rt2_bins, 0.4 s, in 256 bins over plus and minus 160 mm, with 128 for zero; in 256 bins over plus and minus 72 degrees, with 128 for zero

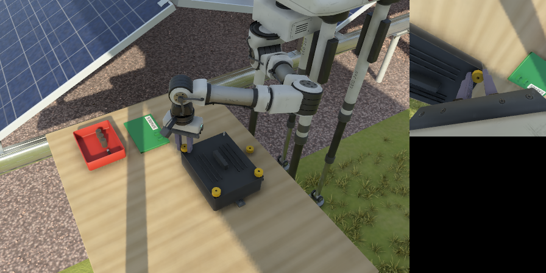R 688 189 85, 0 1 -100, 66 -75 0, 23. Base. Camera 1036 903 914, -36 -61 -70, -86 51 0

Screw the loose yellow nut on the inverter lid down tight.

0 128 128 128 128 127 70 166 128 128 128
